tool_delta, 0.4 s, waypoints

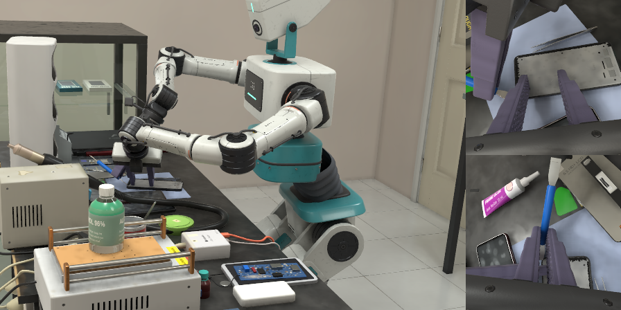R -301 604 1880, -48 83 -29, 18 42 89, 9. L -229 621 1876, 1 73 68, 100 0 -2, 42. Base. Camera 646, 1 27 96, 100 -5 0

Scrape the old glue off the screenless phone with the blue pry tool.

R499500502500500500491 L493501505499498500500 B500500500
